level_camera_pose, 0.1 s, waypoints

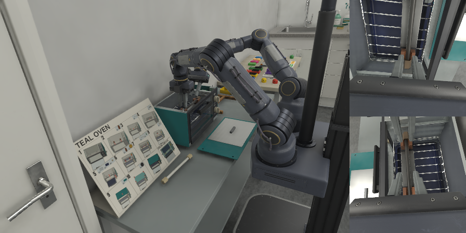R 59 481 1207, -33 76 -55, -85 1 52, 23. L -1 494 1110, 0 100 0, 85 0 -52, 17. Base. Camera 667, -4 45 89, 100 9 0
R515620552467576445415501552023 L500624528500600500585500448017 B500500500

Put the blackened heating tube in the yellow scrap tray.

R514625552467577445415500552023 L500623528500600500586500448017
